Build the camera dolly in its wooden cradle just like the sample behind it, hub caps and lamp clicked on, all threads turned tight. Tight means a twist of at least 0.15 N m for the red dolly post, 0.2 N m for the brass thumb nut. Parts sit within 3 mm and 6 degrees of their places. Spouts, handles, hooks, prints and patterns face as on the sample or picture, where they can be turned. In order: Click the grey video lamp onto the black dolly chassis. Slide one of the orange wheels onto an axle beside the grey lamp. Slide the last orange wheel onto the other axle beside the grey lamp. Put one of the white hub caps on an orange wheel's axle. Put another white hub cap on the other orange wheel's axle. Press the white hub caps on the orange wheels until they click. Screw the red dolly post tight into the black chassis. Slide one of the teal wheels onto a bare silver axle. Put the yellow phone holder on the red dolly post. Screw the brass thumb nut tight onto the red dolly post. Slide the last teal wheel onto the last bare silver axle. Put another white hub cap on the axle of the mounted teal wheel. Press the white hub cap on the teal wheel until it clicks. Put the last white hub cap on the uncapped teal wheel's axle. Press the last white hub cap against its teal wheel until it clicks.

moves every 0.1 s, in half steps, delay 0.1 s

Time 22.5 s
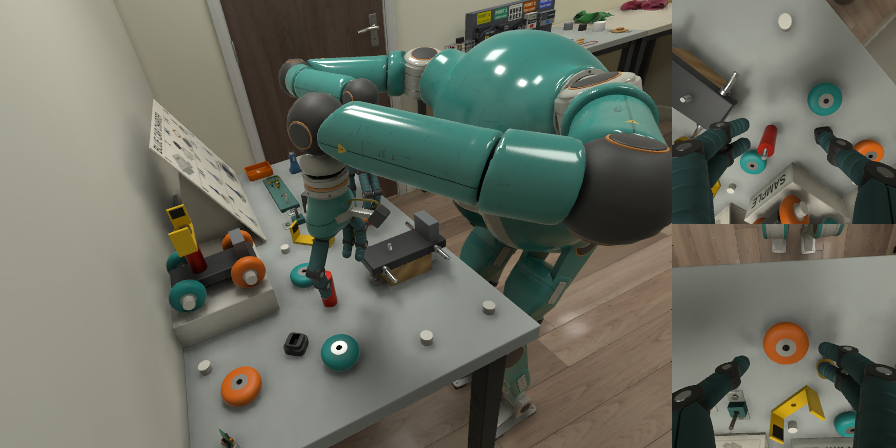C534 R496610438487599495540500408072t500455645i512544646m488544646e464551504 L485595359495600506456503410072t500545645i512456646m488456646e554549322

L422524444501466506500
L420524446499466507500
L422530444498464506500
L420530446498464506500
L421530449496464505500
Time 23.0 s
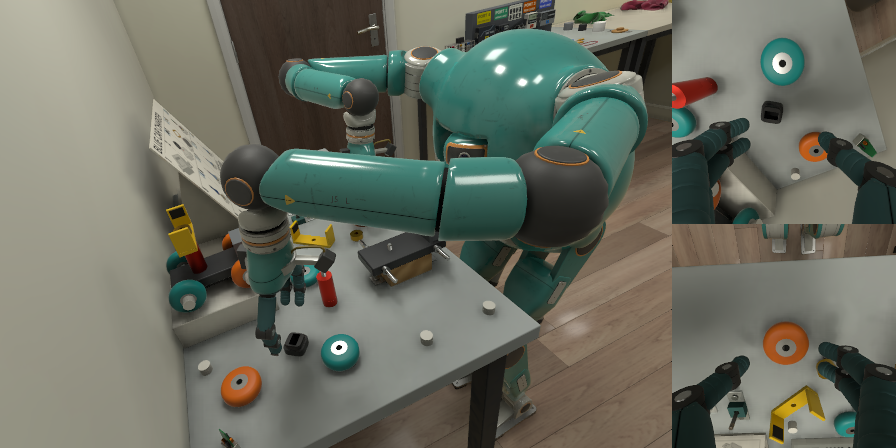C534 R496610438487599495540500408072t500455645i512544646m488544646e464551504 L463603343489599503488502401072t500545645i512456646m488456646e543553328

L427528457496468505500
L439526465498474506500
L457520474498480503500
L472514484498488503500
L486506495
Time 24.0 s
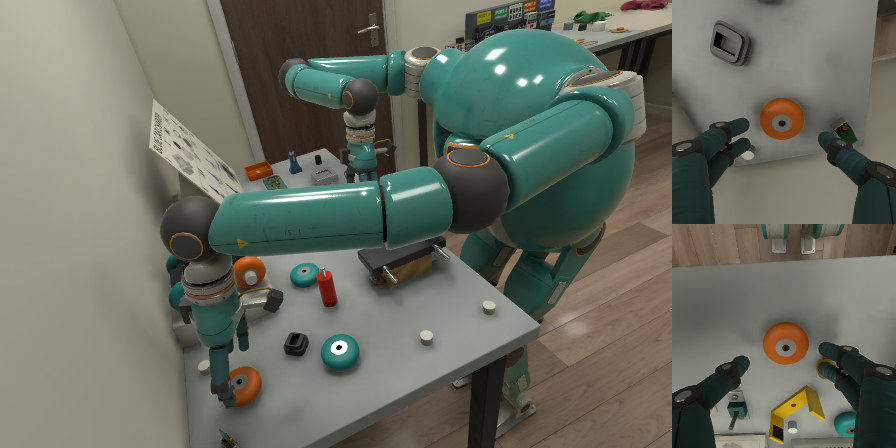C534 R496610438487599494540500408072t500455645i512544646m488544646e464551505 L446610332486599498515500401072t500545645i512456646m488456646e528557343

R500504500 L500502500
R500510500 L500508500
R503518500 L499516502
R503526500 L499520502
R500528500 L499524502
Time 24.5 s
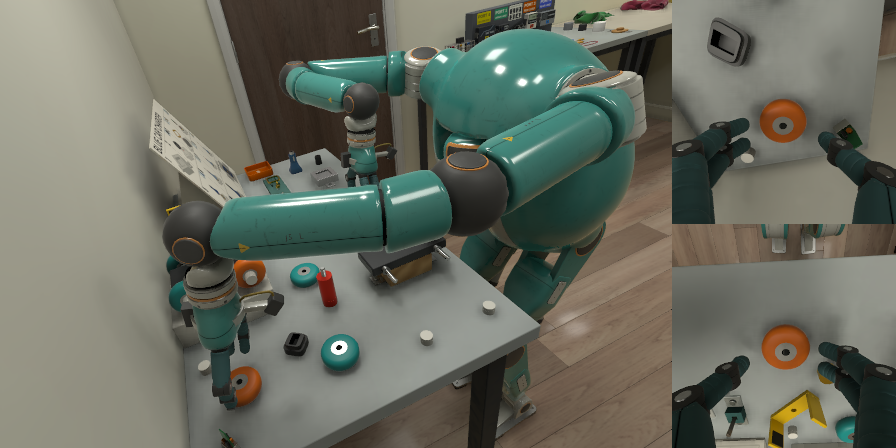C534 R496613438487599494540500408072t500455645i512544646m488544646e464553504 L445612332486599498515500401072t500545645i512456646m488456646e528558343

R500526500 L502526501
R500518500 L500524500
R500510500 L500518500
R500506500 L500514500
L500508500
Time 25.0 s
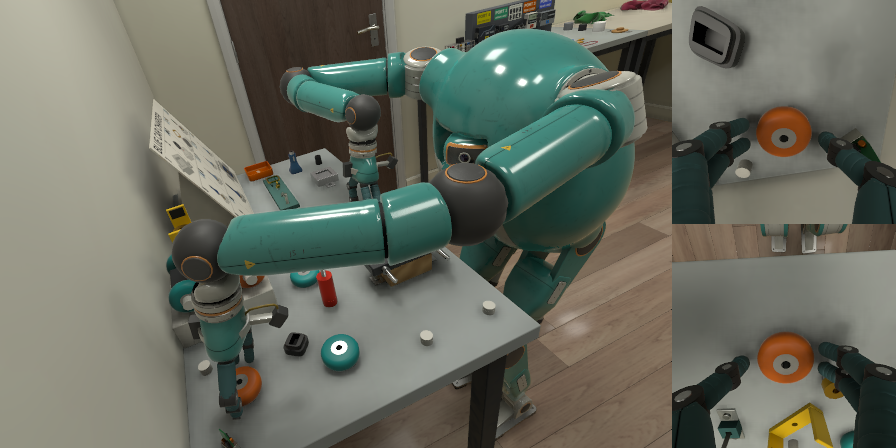C534 R496618438487599494540500408072t500455645i512544646m488544646e464557504 L445618332486599498515500401072t500545645i512456646m488456646e528562343

L500504500
hold
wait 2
Rt500509500i500491500m500491500 Lt500491500i500509500m500509500
Rt500512500i500488500m500488500 Lt500488500i500512500m500512500
Rt500502500i500499500m500499500 Lt500497500i500502500m500502500
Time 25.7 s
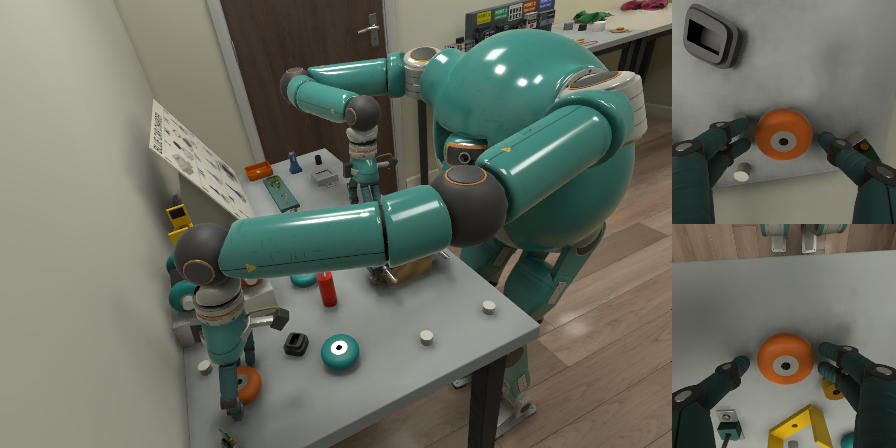C534 R496619438487599494540500408069t500456645i512543646m488543646e464557504 L445619332486599498515500401070t500544645i512457646m488457646e528562343

Rt500507499i500495499m500495499 Lt500492500i500506500m500506500
Rt500513498i500490499m500490499 Lt500486498i500510499m500510499
Rt500520496i500485498m500485498 Lt500481496i500515498m500515498
hold
Rt500518496i500485498m500486498 Lt500481495i500515497m500515497
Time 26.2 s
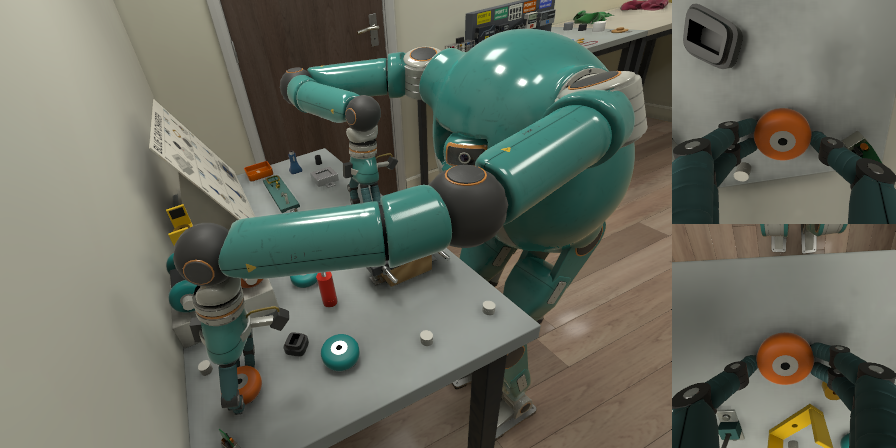C534 R496619438487599494540500408053t500465645i512535646m488535646e464557504 L445619332486599498515500401053t500535645i512465647m488465647e528562343

R500496500 L500498500t500482496
R500492500 L500492500
R500486500501502498500 L503484502500498497500
R501482498502508494500 L509476505501494493500
R500478497504514488500 L518470506503488490500
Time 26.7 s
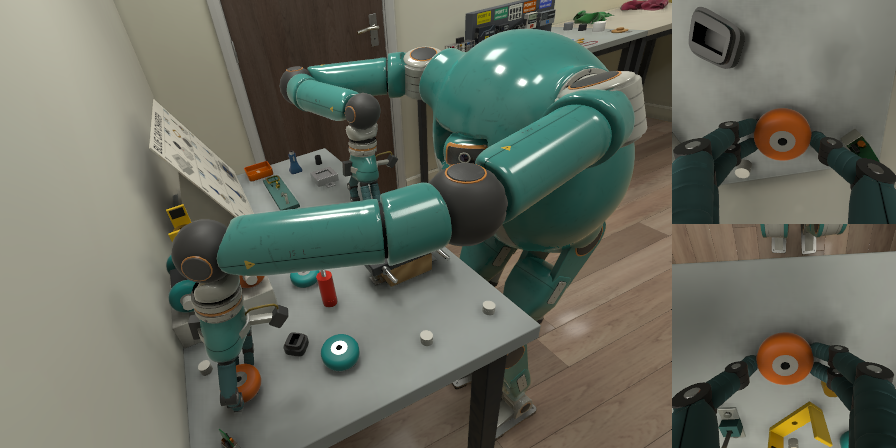C534 R496617438488599495540500408052t500465645i512535647m488535646e464556504 L446617332487599498516500401052t500534645i512465647m488465647e528561343

R501476496506518482500 L525466510504480485500e494474508
R504480495507522478500 L533468513505476481500e493474509
R504482495506526476500 L539470515507474478500
R504486495505526474500 L543476516510472477500
R504486495504526472500 L543478516510472477500
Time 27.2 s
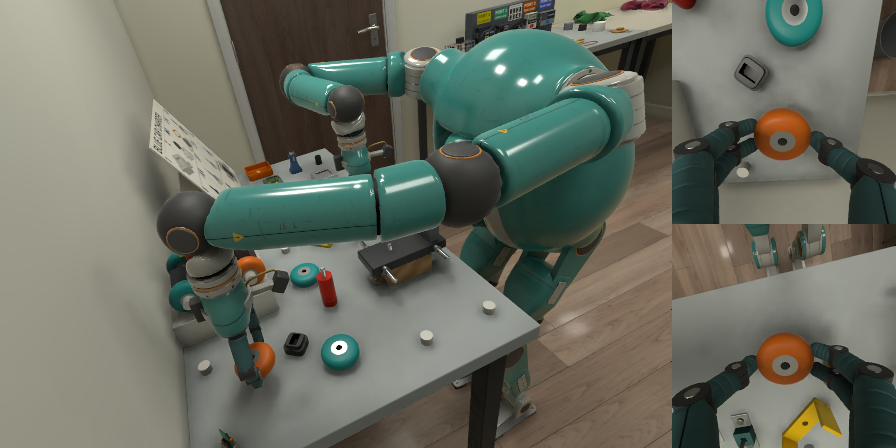C534 R497611437505600501522500402052t500465645i512535647m488535646e464554504 L454609335502600501534500406052t500534645i512465647m488465647e526556345

R505486494502526474500 L546482515510472477500
R508488493502526474500 L547484514512472479500
R508490493500528474500e501504521 L550488514513474480500
R508490493498528473500 L549490515515474481500
R511492493498526473500 L549492515515472481500e528502471
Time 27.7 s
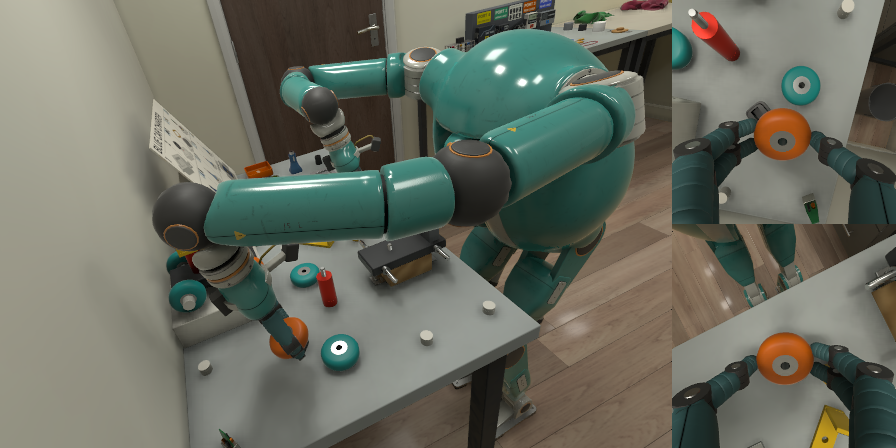C534 R500608435530595498496499400052t500465645i512535647m488535646e464556508 L467604340520597515557500418052t500534645i512465647m488465647e529555342

R511494493497526475500 L551494516516472482500e533500464
R512496491494526475500 L551494516518472483500
R513498493492526474500 L551496516518472483500
R512500491492526474500 L549498515519472485500
R512500491491526475500 L551498516521474486500
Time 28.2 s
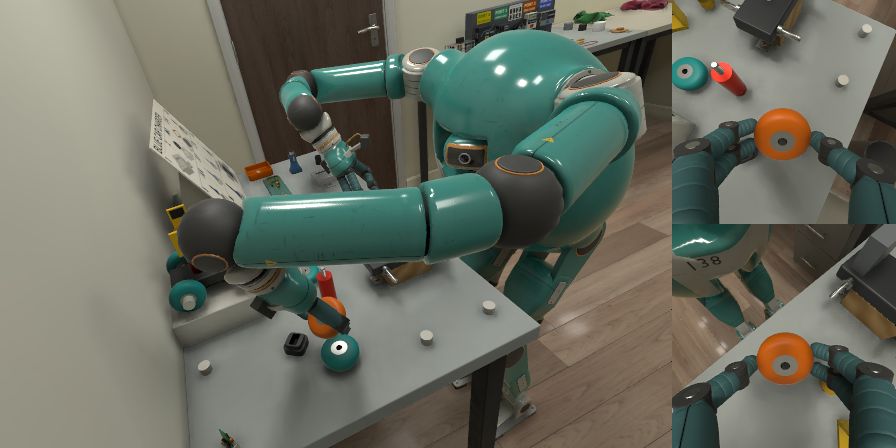C534 R503606433551585484471499404052t500465645i512535647m488535646e465561516 L481602345529589536577500436052t500534645i512465647m488465647e538557332

R513502493488526476500 L552498515520474487500
R513504493488528476500 L552500515520472487500
R513504493487528477500 L552502515521472489500
R513506493484526478500 L551502516523472490500
R513506490484526478500 L552502518525472491500e574506466
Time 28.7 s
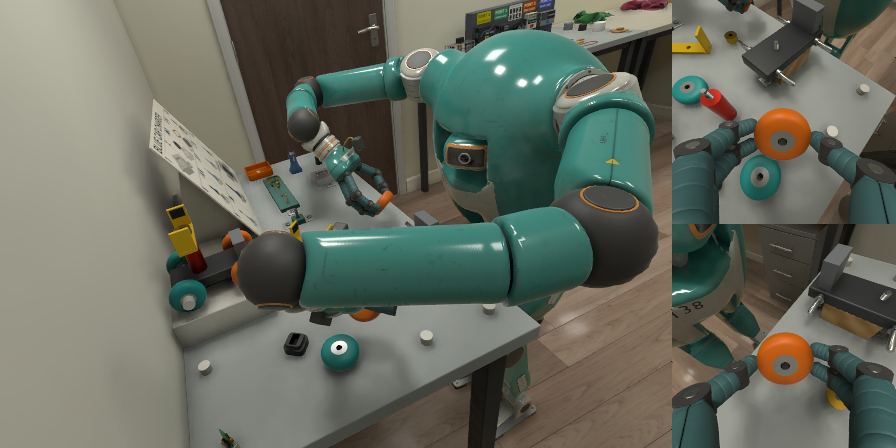C534 R507606430562568461447500415052t500465645i512535647m488535646e468568527 L495602350527576559591500458052t500534645i512465647m488465647e554562321

R513506490483526479500 L552504518523472493500
R513506493482526481500 L553506516523474493500
R513508493482526481500 L554508519524474496500
R513508490480526480500e525528537 L551508519525472497500
R513508490479526481500 L552506518525472497500
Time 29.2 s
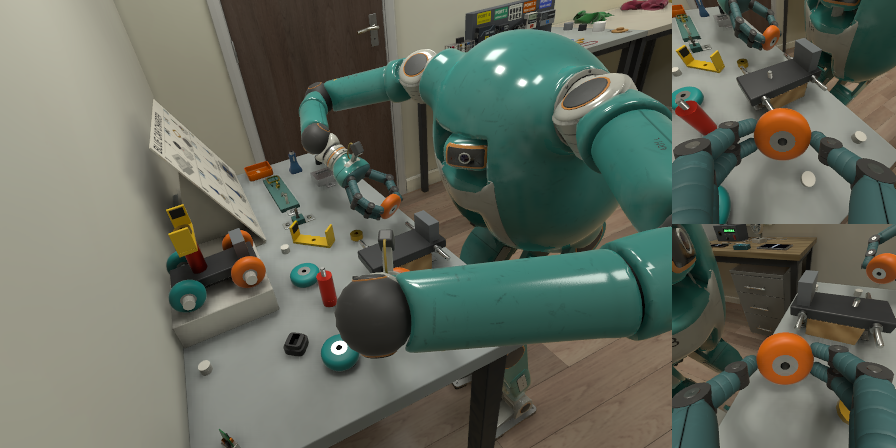C534 R511607426561548436428499431052t500465645i512535647m488535646e474576538 L510602355513560579599500484052t500534645i512465647m488465647e576564313

R513510490479526484500 L554508519524474498500
R513510490478528486500 L553510520524474501500
R512508491480524490500 L544510519522476502500
R508504493486514492500 L532508514514482501500e552486505
R504502495491510495500 L523508513512488501500e540506503
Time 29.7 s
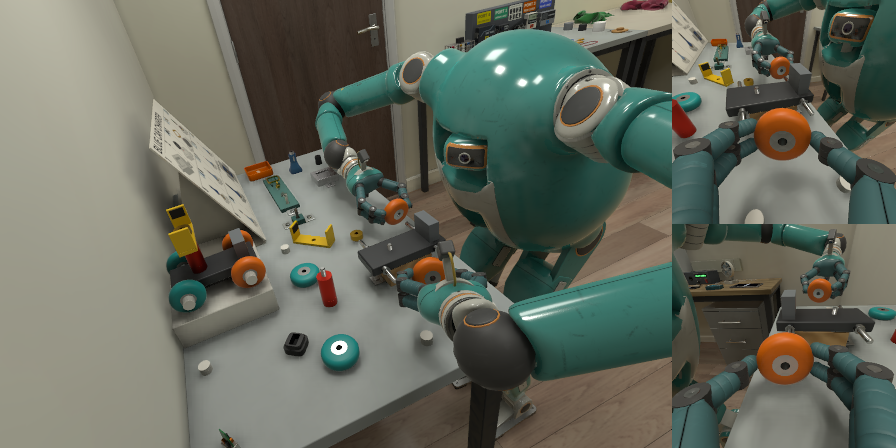C534 R514609423548525416413499451052t500465645i512535647m488535646e482586547 L523604361491540591600501509052t500534645i512465647m488465647e599559312

R501504496492508497500 L521508512512490501500e542522505
R505504496494508495500 L521508512512488501500e546532505
R505500496492506497500 L524506511512486501500e554536509
R504504498495506496500 L531514516514484501500e559542512
R501500498496504499500 L531510516515484504500e563536516
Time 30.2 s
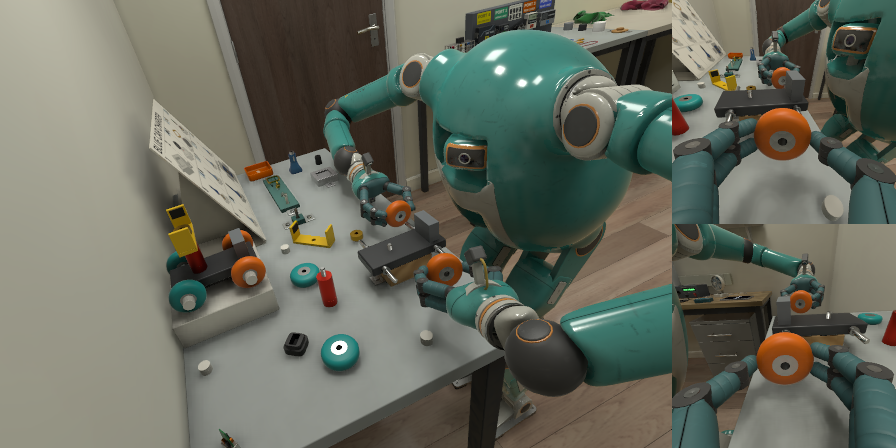C534 R515610422542516411409500458052t500465645i512535647m488535646e486593549 L529606364480530593598500521052t500534645i512465647m488465647e611564313

R501502498498502499500 L531514519516482505500e561536519
L530516520516480505500e564540525
L525514517512484504500e559540525
L517510511508490503500e540534521
L508504506506494502500e521518512
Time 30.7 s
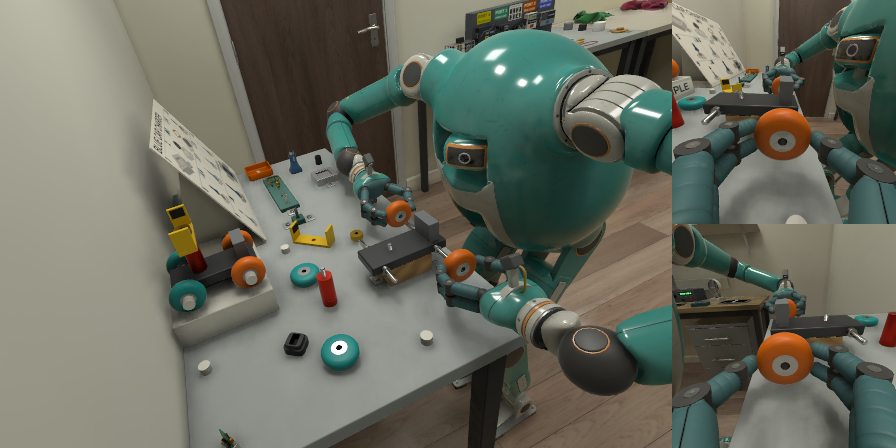C534 R515610421540514409408500460052t500465645i512535647m488535646e487594549 L536609369463516591593500538052t500534645i512465647m488465647e628575319

Le509508505
hold
hold
R501500498 L500502503e499508502
R504502495497500500500 L498504506500502500500e502518504
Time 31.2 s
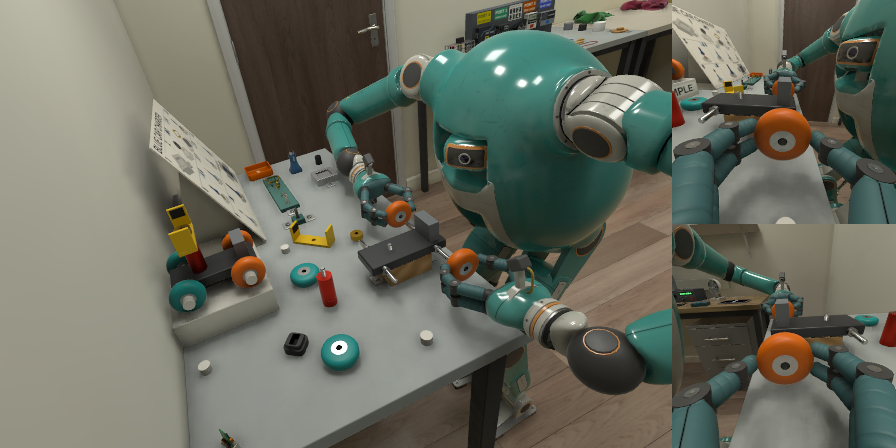C534 R515610421540514409408500460052t500465645i512535647m488535646e487594549 L537610370460514591592500540052t500534645i512465647m488465647e631577321

R506502489 L495506509e498520503
R507502485498502499500 L491506511e495524504
R505502484 L490506513e496526505
R508502483498500499500 L492504514e494526505
R507502485 L493502515e496522505
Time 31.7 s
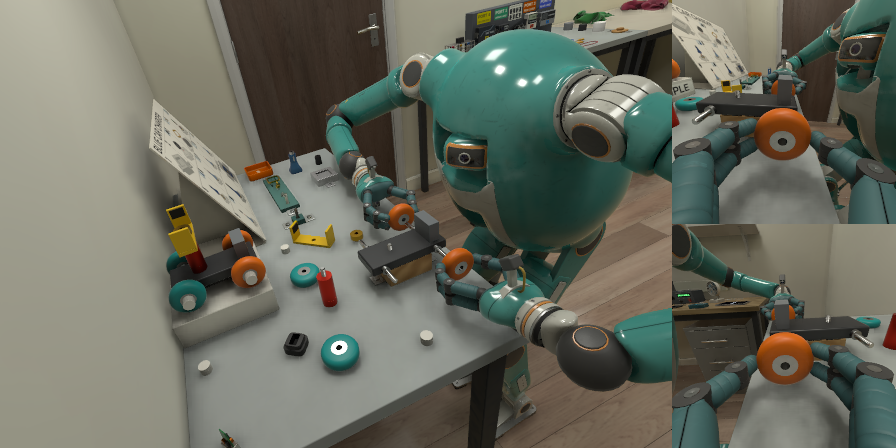C534 R516610418539513409408500461052t500465645i512535647m488535646e486596546 L536611373461514591592500539052t500534645i512465647m488465647e631583322

R505500486 L493500515e496520505
R507500485 L493500515500500500500e496518505
R509498482 L492500517e494520505
R509498479 L491500521e494522505
R509500479 L491500521e494520505
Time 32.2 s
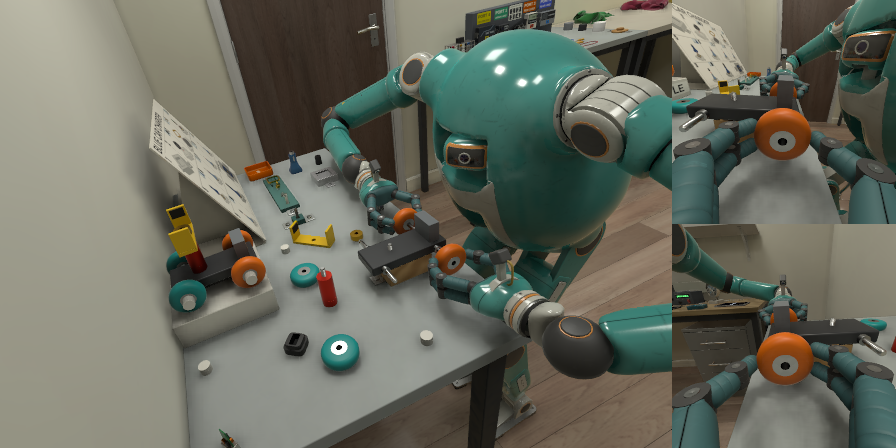C534 R518611414539512409408500460052t500465645i512535647m488535646e482595540 L534611377461514591592500539052t500534645i512465647m488465647e630589323

R507498481 L493500519e495520506
R508498483 L494500518e495520506
R504498488 L496500512e498518506
R503498492 L497500508e498516506
hold
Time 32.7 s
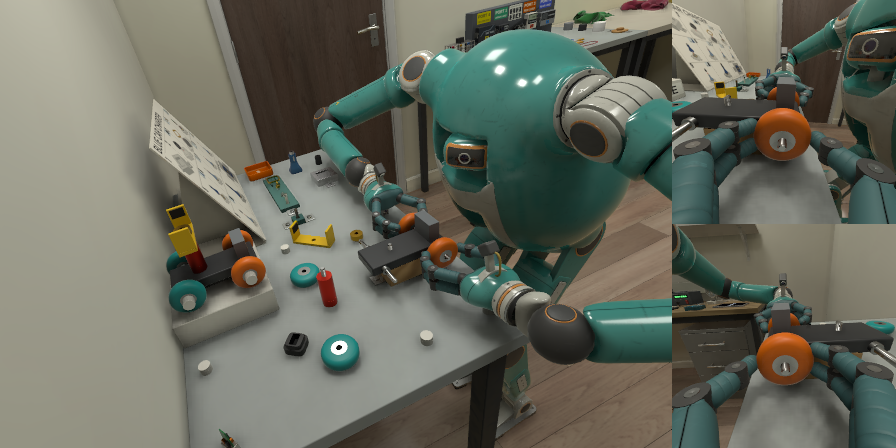C534 R520611409539512409408500460052t500465645i512535647m488535647e477593534 L532612382461514591592500539052t500534645i512465646m488465646e628595325

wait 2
Rt500509499i500493499m500493499 Lt500491498i500508499m500508499
Rt500499500i500499500m500499500 Lt500499500i500501500m500501500
Rt500498500i500501500m500502500 Lt500501500i500498500m500498500
Rt500498500i500503500m500503500 Lt500502500i500497500m500497500
R501500498t500497500i500504500m500504500 Lt500503500i500496500m500496500
Rt500492500i500508500m500508500 Lt500508500i500492500m500492500
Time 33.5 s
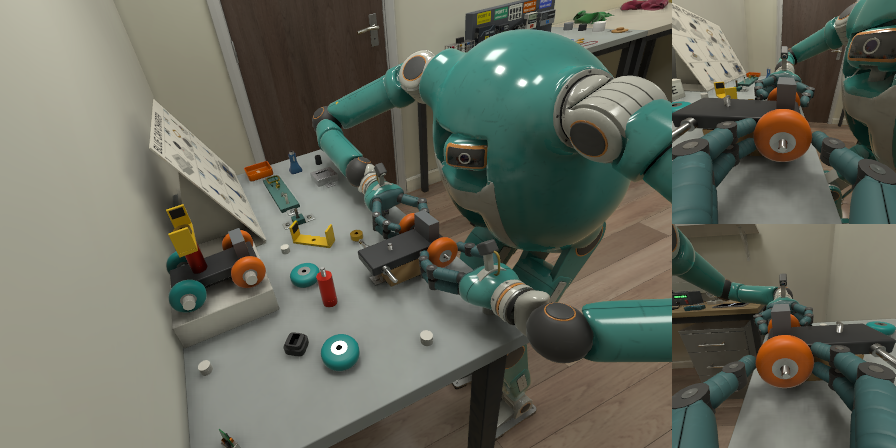C534 R520610409539512409408500460057t500463645i512536647m488537647e476592533 L531612382461514591592500539057t500537645i512463646m488463646e628596325

Ri500507500 Lt500508500i500493500
Rm500505500 Lm500495500
Li500498500
hold
R498500503 L502500497
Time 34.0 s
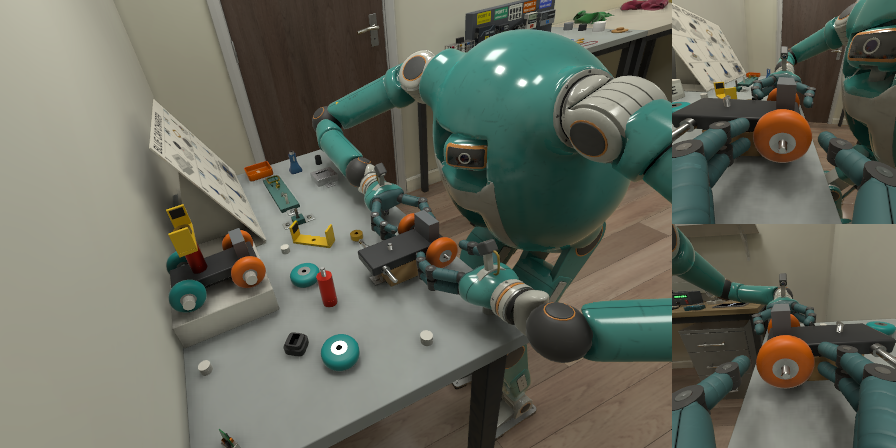C534 R520610409539512409408500460071t500455645i512544647m488544647e476592533 L531612382461514591592500539072t500545645i512456646m488456646e628596325

R497500508 L503500492
R495500514 L505498486
R490498523 L510496477e510514513
R488492529 L512492471e513516515
R487484530 L513486470
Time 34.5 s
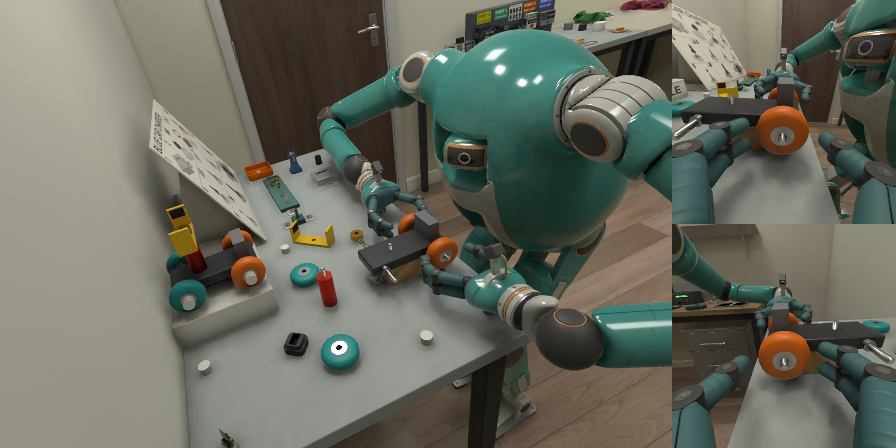C534 R518610413539512409408500460072t500455645i512544647m488544647e479594537 L533611378461514591592500539072t500545645i512456646m488456646e630597326

R488478526 L511478473
R493472519 L507474478e506506505
R495476514 L505474486e504516508
R497482508 L503482492
R498488503 L501490496
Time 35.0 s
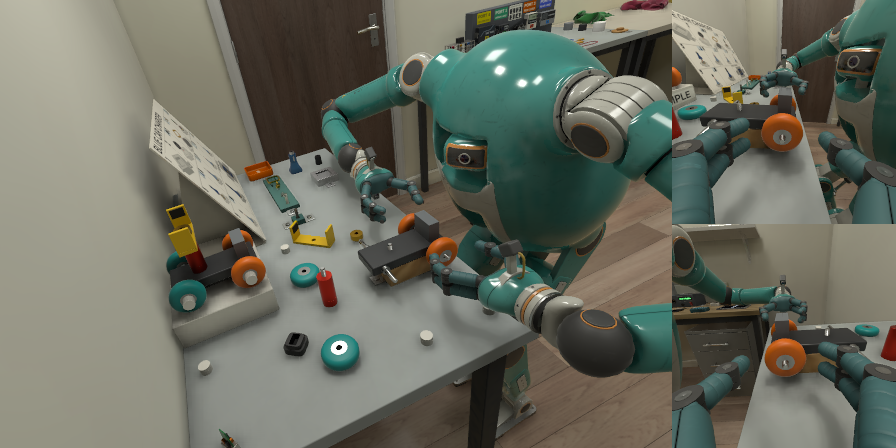C534 R516604418539512409408500460072t500455645i512544647m488544647e483591545 L536605373461514591592500539072t500545645i512456646m488456646e633598328

hold
hold
hold
B501500500
B510500500
B525500500
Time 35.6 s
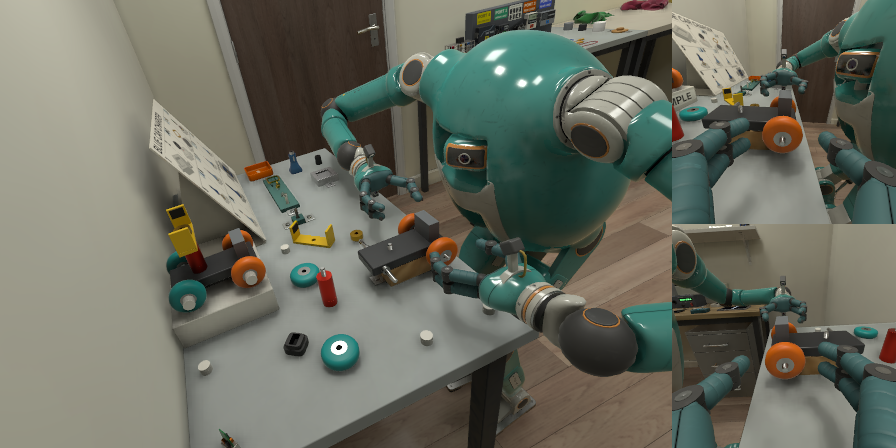C534 R516603418539512409408500460072t500455645i512544647m488544647e483590546 L536604372461514591592500539072t500545645i512456646m488456646e633597328

B538500500
B543500500
B538500500
B523500500
hold
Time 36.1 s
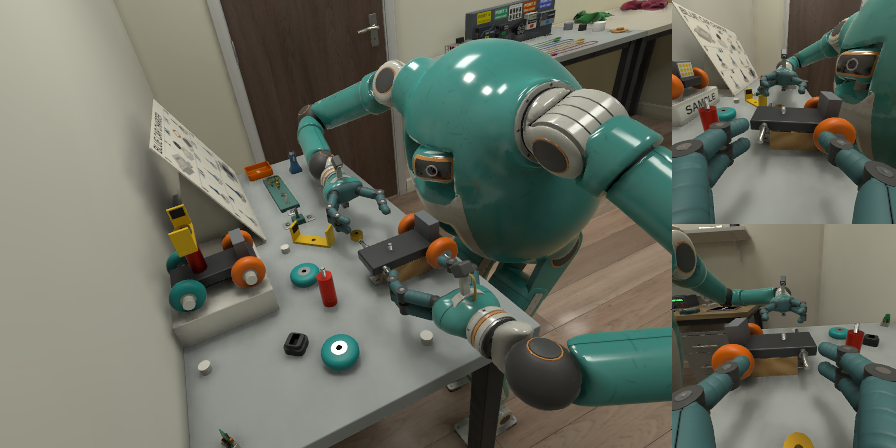C534 R497603410539512409408501460072t500455645i512544647m488544647e466590538 L517604364461514591592500539072t500545645i512456646m488456646e616597320

hold
hold
hold
hold
hold
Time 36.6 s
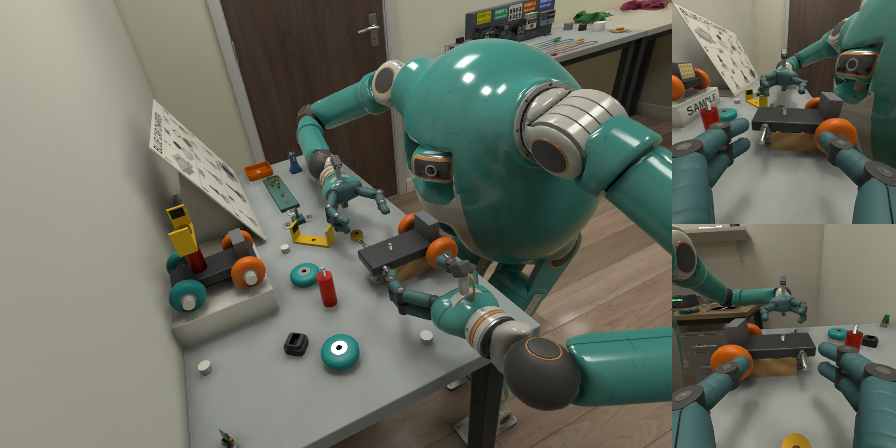C534 R497603410539512409408500460072t500455645i512544647m488544647e464590538 L517604364461514591592500539072t500545645i512456646m488456646e614597320

hold
hold
hold
R496498499504500501500t500508500i500493500m500492500 L493500499498504499500t500492500i500508500m500508500
R492496501509502505500t500513500i500488500m500488500 L486500499494506498500t500488500i500512500m500512500
R482494504515502507500i500488500m500488500 L472502496488512496500t500488500i500512500m500512500
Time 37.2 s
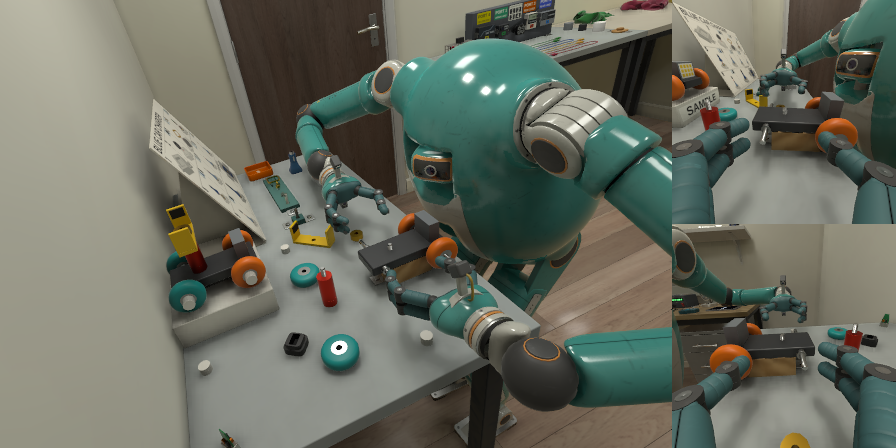C534 R497603410539513409408500460070t500456645i512543647m488543647e463589537 L517604364462514592592500538070t500544645i512457647m488457647e613597319

R475492503521502509500t500512500i500488500m500488500 L462502496484518495500t500488500i500512500m500512500
R469490504525504510500t500504500i500496500m500496500 L456500494481520495500t500495500i500504500m500503500
R468490503525506510500t500505499i500496499m500496499e478378476 L456500491479520494500t500495499i500504499m500504499
R466492504527506511500t500505500i500495500m500495500e489388471 L455498490478522496500t500495500i500505500m500505500
R464492505531504512500i500495500e495396474 L447498490475524496500
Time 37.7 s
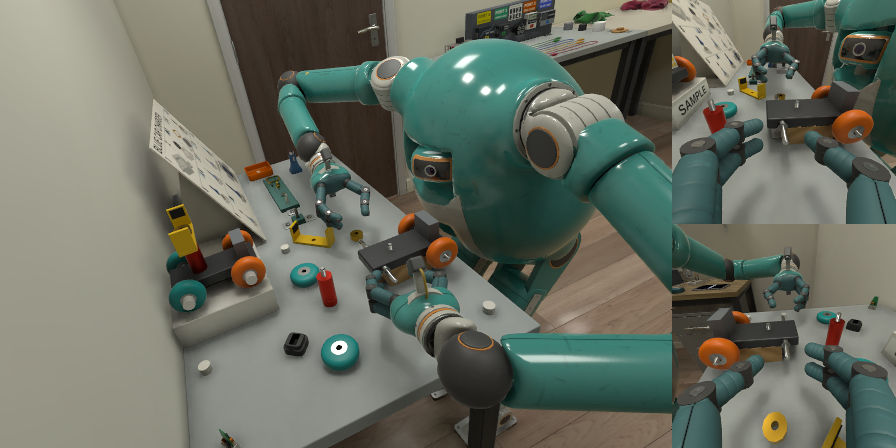C534 R490602411534534412407500464042t500471645i512529647m488530647e456561533 L507605363478529593597500523042t500530645i512470646m488470646e594592310

R458494505534506511500i500496500m500496500e500412474 L443498489475524496500
R456496504534506511500t500504499i500496499m500496499 L443498489474526498500t500496499i500503499m500503499
R459496504536506513500t500501500i500499500m500498500 L443500489473526499500t500490497i500508498m500508498
R460496502536506513500t500505499i500496499m500496499 L443498489473526502500t500498500i500502500m500502500
R460500502534506511500t500499501i500500501m500500501 L443498489472528504500t500503501i500499501m500499501
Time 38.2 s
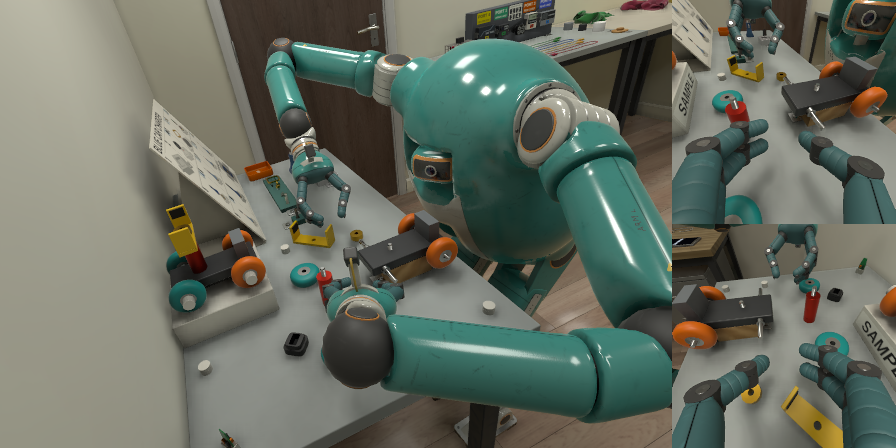C534 R479601413525563426405500469030t500476645i512524646m488524646e455540526 L493605359502551586600500498028t500522644i512477646m488477646e565589308

R460502502534506511500 L443498489474528505500i500497501
R460502502534506511500e496464456 L445498490474526505500e410466521
R462506503534506508500e495466451 L445500490474526508500e420450522
R463508502534506508500 L446500488474526508500e427440522
R463510502535506510500 L446500488475526509500e432440526
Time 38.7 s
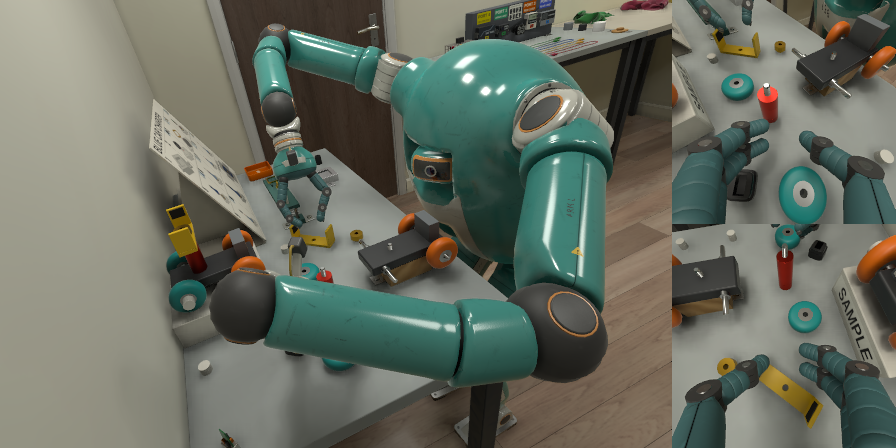C534 R468602414514585449403500474031t500476646i512524647m488524647e454530515 L478606356519571568596500472031t500525645i512476646m488477647e539581313

R463514502537506508500 L446504488476526512500e437444529
R464512500534506508500 L446500488475526513500e442442533
R466518502534506508500 L447502487475526513500e447446535
R468522503535506507500 L447502487476526514500e451458538
R472524501535506507500 L447504487478526516500e455472539
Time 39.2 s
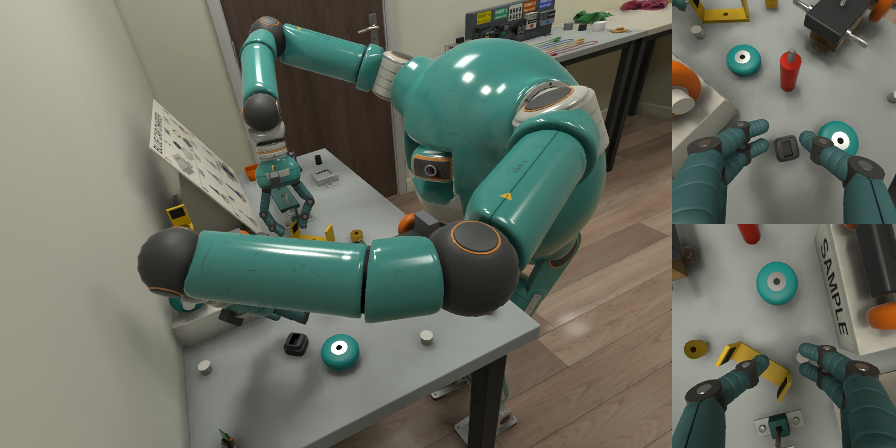C534 R458606415504598480402500480031t500476646i512524647m488524647e453525498 L463606352526586544586500449032t500525645i512476646m488476647e522565322

R476522499531506506500 L447504487479528517500
R483520499524504506500 L449504488481528518500
R489514501515502504500 L449506488481526518500
R494508501509502502500 L449506488481526518500
L449508488483526519500
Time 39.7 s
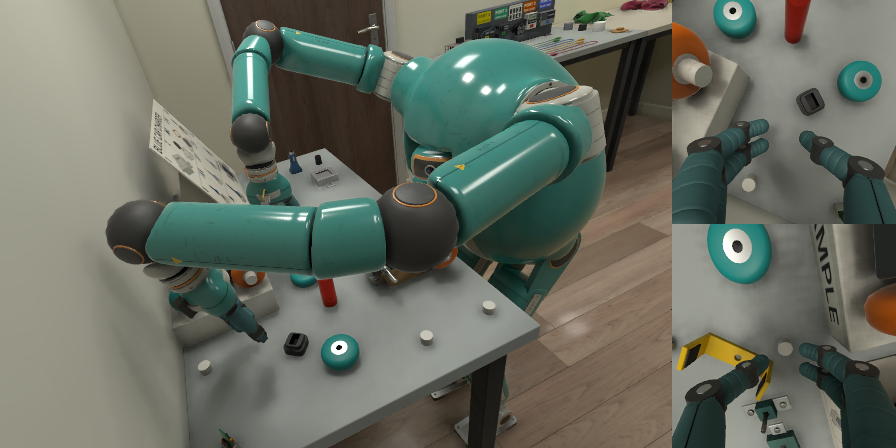C534 R452612416499600505401500484031t500476646i512524647m488524647e453526482 L448608348519596520570501428032t500525645i512476646m488476647e511559333

L450508486483526522500
L451510485484528523500
L453510486486526522500
L457510487488522519500
L467508490492518517500
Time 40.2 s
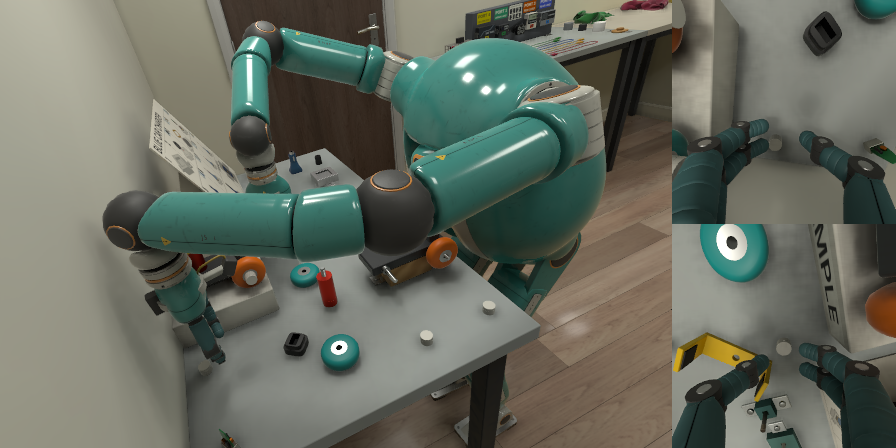C534 R452613416499600507401500485031t500476646i512524647m488524647e453526481 L434611343503600502549500413032t500525645i512476646m488476647e507558338

L479506494494512511500
L488504496498506506500
hold
L498500499499502502500
hold
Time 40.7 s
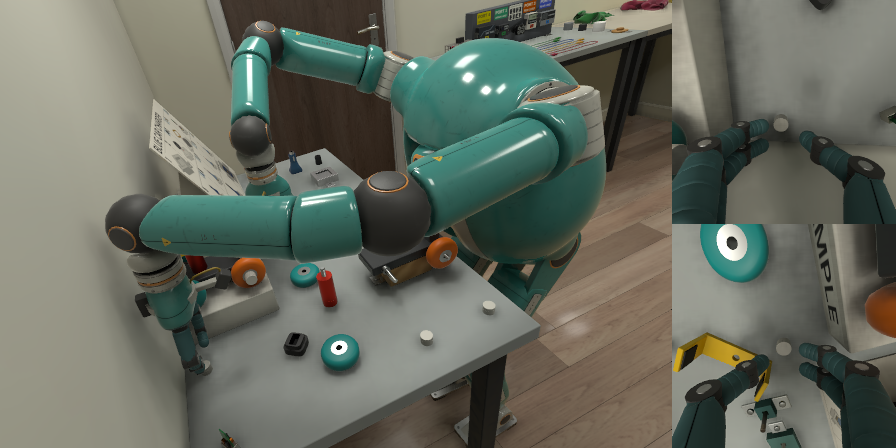C534 R452612416499600507401500485031t500476646i512524647m488524647e453526481 L428612342494600498540500408032t500525645i512476646m488476647e506559339

L500500500500500500500
R500502500 L502502501
R501506498 L502508501
R502512497 L500514500
R504518498 L499520502
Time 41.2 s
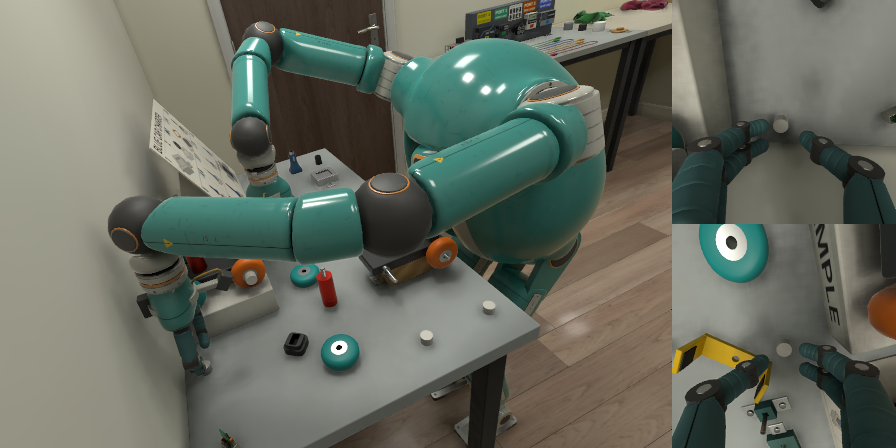C534 R452613416499600507401500485031t500476646i512524647m488524647e453527481 L428613342493600497540500408032t500525645i512476646m488476647e506559338

R504522498 L499524502
R504524498 L500526500
R501520498502500501500 L500522500501498498500
R500514500 L500516500
R500508500 L500508500500500500500
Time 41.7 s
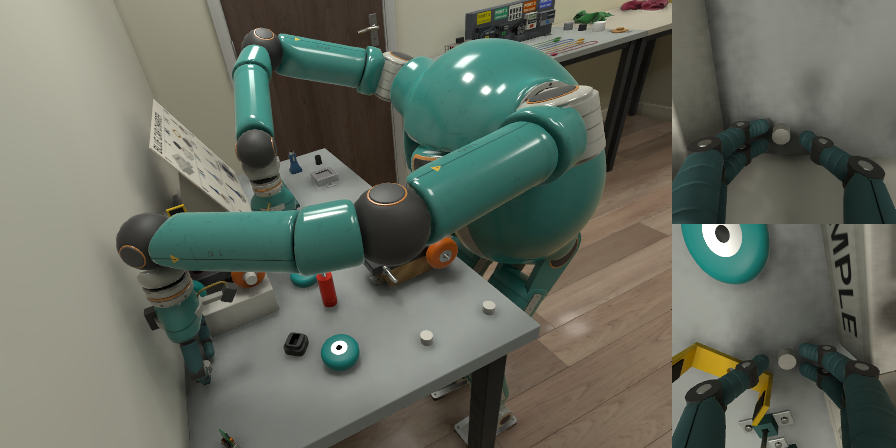C534 R453619415499600507401500485031t500476646i512524647m488524647e452529479 L428619342494600498541500409032t500525645i512476646m488476647e506563339

hold
hold
Rt500504500i500496500m500496500 Lt500497500i500503500m500503500
Rt500512500i500488500m500487500 Lt500489500i500511500m500512500
Rt500512500i500487500 Lt500489500i500511500m500512500
Rt500502499i500498499m500498499 Li500508500m500508500
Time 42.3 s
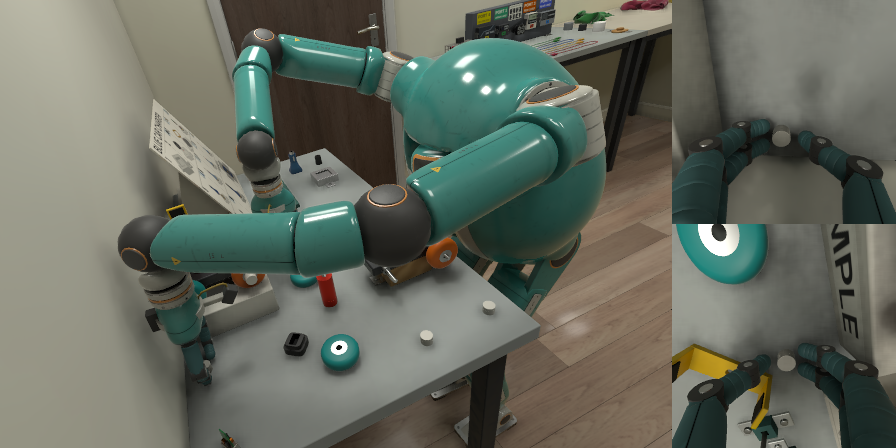C534 R452619415498600507401500485023t500480646i512521647m488520647e452530479 L428620342494600498540500408026t500522645i512479646m488479647e506563339

Rt500506498i500495499m500495498 Lt500497499i500503499m500503499
Rt500510495i500494497m500492496 Lt500493497i500505498m500506497
Rt500513495i500490497m500489496 Lt500488495i500509497m500509496
hold
R500500500 Li500509497m500508497
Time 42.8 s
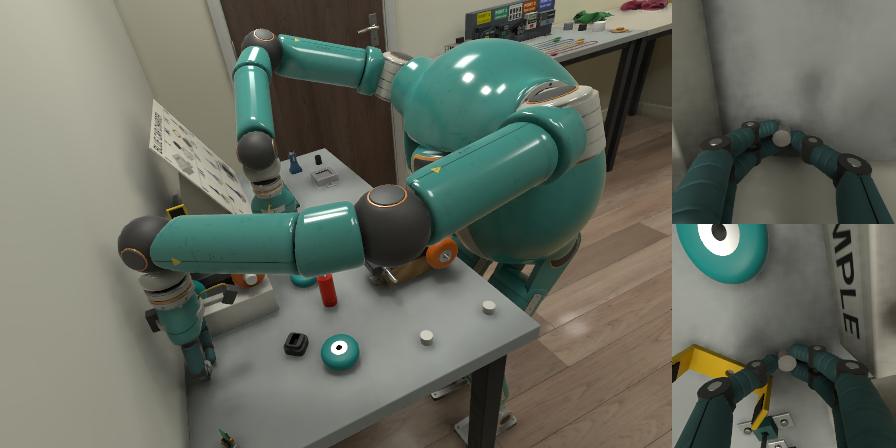C534 R452619415499600507401500485009t500487644i512513646m488514646e452530479 L428620342494600497540500409010t500514645i512486646m488487646e506563339

R500496500 L500496500m500509497
R500490500497500500500 L500490500
R502482497493498499500 L507478498500494500500
R506476495488498499500 L517468498501488498500
R511474493482498497500 L527458498502480497500
